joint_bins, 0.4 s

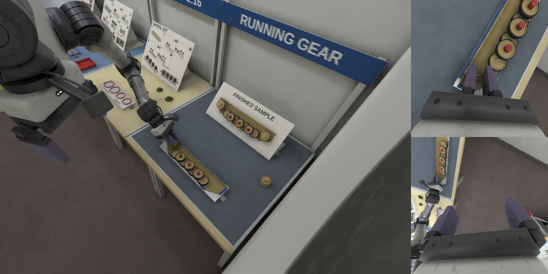R joints 109 11 -84 86 -72 97 46, 496 38 537, 2 6 -100, 51 -86 -5, 94. L joints -35 30 -2 127 -8 -58 -130, 294 365 63, 61 24 -76, 36 -93 0, 16. Torso joints 461. Base. Camera 804 22 799, -44 48 -76, 70 71 5

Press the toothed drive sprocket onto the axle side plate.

128 128 128 128 128 128 128 255 128 128 128 128 128 128 128 77 128 128 128 128
